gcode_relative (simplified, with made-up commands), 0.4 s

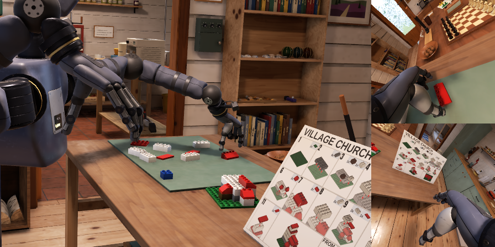R 330 -500 1109, 0 0 -100, 100 0 0, 96, tips 15 -12 123, 21 106 124, 4 106 125, -13 107 122, -28 104 102. L 634 516 855, 0 0 -100, -74 -67 0, 58, tips 15 3 125, 15 -97 126, 6 -43 74, -10 -40 66, -21 -39 59. Base. Camera 485 -1348 1295, -1 98 -19, 100 2 5

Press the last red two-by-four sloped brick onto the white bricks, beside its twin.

T2 G91 G1 X-0.8 Y-1.8 Z-3.0 A0.0 B0.0 C0.0 S57.1
T2 M100 (thumb) 0.0 -2.1 0.0
T2 M100 (index) 0.0 2.0 0.0
